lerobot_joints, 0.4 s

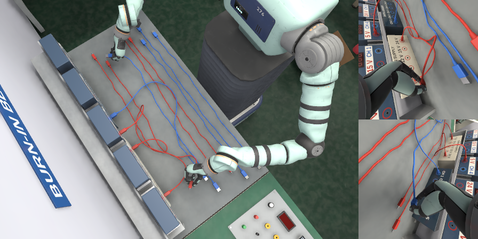R joints 22 52 -25 110 55 -70 -19, 507 -296 72, 47 -45 -76, 45 86 -24, 3, tips 13 28 104, 13 52 105, 6 37 55. L joints 23 49 -22 102 49 -61 -20, 546 322 69, 49 46 -74, -56 82 13, 1, tips 13 -30 104, 13 -50 105, 6 -37 54. Torso joints 279. Base. Camera 607 311 1094, -16 -20 -97, -81 58 1
{"right_j1.pos": 21.9, "right_j2.pos": 51.6, "right_j3.pos": -25.1, "right_j4.pos": 110.0, "right_j5.pos": 55.2, "right_j6.pos": -70.3, "right_j7.pos": -18.7, "right_grip.pos": 4, "right_thumb_x.pos": 12.8, "right_thumb_y.pos": 28.3, "right_thumb_z.pos": 104.1, "right_index_x.pos": 13.0, "right_index_y.pos": 51.6, "right_index_z.pos": 104.8, "right_middle_x.pos": 5.7, "right_middle_y.pos": 37.1, "right_middle_z.pos": 54.7, "left_j1.pos": 22.7, "left_j2.pos": 48.9, "left_j3.pos": -22.5, "left_j4.pos": 101.6, "left_j5.pos": 49.4, "left_j6.pos": -60.8, "left_j7.pos": -20.3, "left_grip.pos": 1, "left_thumb_x.pos": 12.5, "left_thumb_y.pos": -29.7, "left_thumb_z.pos": 104.4, "left_index_x.pos": 13.2, "left_index_y.pos": -49.5, "left_index_z.pos": 105.0, "left_middle_x.pos": 5.7, "left_middle_y.pos": -37.1, "left_middle_z.pos": 53.8, "t1.pos": 278.8, "forward.pos": 0.0, "left.pos": 0.0, "turn_left.pos": 0.0}

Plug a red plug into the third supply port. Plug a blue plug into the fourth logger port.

{"right_j1.pos": 29.6, "right_j2.pos": 53.7, "right_j3.pos": -30.0, "right_j4.pos": 96.7, "right_j5.pos": 81.4, "right_j6.pos": -56.7, "right_j7.pos": -61.6, "right_grip.pos": 0, "right_thumb_x.pos": 13.6, "right_thumb_y.pos": 35.5, "right_thumb_z.pos": 101.9, "right_index_x.pos": 14.0, "right_index_y.pos": 43.8, "right_index_z.pos": 102.4, "right_middle_x.pos": 5.7, "right_middle_y.pos": 38.1, "right_middle_z.pos": 52.7, "left_j1.pos": 30.1, "left_j2.pos": 52.2, "left_j3.pos": -32.7, "left_j4.pos": 96.5, "left_j5.pos": 73.4, "left_j6.pos": -48.0, "left_j7.pos": -54.7, "left_grip.pos": 0, "left_thumb_x.pos": 13.5, "left_thumb_y.pos": -40.5, "left_thumb_z.pos": 101.4, "left_index_x.pos": 14.3, "left_index_y.pos": -40.4, "left_index_z.pos": 101.9, "left_middle_x.pos": 5.7, "left_middle_y.pos": -38.1, "left_middle_z.pos": 52.1, "t1.pos": 279.3, "forward.pos": 0.0, "left.pos": 0.0, "turn_left.pos": 0.0}
